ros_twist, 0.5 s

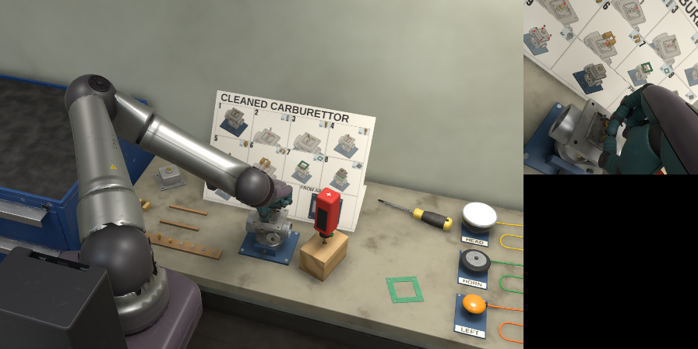R 510 -116 113, 6 -8 -99, 100 -1 6, 0, tips 17 35 106, 20 52 108, 7 44 68, -10 41 61, -22 40 55. Base. Camera -445 -399 1097, 72 23 -65, 30 -95 0

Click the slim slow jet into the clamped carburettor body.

twist: {linear: {x: -0.001, y: 0.000, z: -0.006}, angular: {x: 0.00, y: 0.00, z: 0.00}}
gripper: {position: 0.000}
thumb: {thumb_x: 0.003, thumb_y: 0.004, thumb_z: -0.001}
index: {index_x: 0.000, index_y: 0.000, index_z: 0.000}
middle: {middle_x: 0.000, middle_y: 0.000, middle_z: -0.004}
ring: {ring_x: 0.000, ring_y: 0.003, ring_z: -0.005}
little: {little_x: 0.000, little_y: 0.000, little_z: -0.004}
cmd_vel: {linear: {x: 0.000, y: 0.000}, angular: {z: 0.000}}
